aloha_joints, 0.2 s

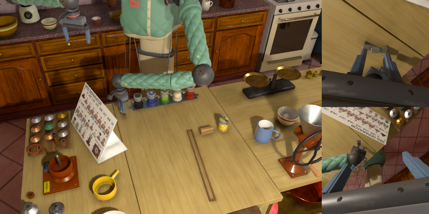R joints 96 53 -82 125 -80 98 -107, 612 -192 578, 0 0 -100, 0 -100 0, 110. L joints 60 26 -103 112 54 -78 55, 513 -39 76, 0 0 -100, -61 -79 0, 35. Torso joints 941. Base. Camera 1821 592 1297, -73 -21 -65, -27 96 0
[1.046, 0.457, -1.793, 1.961, 0.942, -1.362, 0.964, 0.32, 1.673, 0.922, -1.426, 2.187, -1.396, 1.719, -1.859, 1.00, 0.941, 0.000, 0.000, 0.000]

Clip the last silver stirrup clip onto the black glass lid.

[1.034, 0.456, -1.795, 1.950, 0.931, -1.355, 0.969, 0.32, 1.672, 0.922, -1.426, 2.186, -1.396, 1.719, -1.860, 1.00, 0.940, 0.000, 0.000, 0.000]
